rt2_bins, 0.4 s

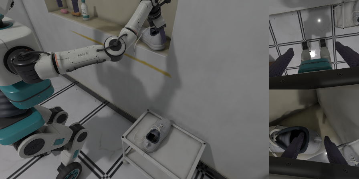R 717 -403 993, 53 -7 -85, -50 -83 -25, 62. L 371 -35 1158, 0 0 -100, 0 -100 0, 128. Camera -82 -806 1369, 59 44 -68, 61 -79 2

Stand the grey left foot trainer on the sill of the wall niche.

0 105 130 161 127 129 128 132 128 128 128 128 128 128 0
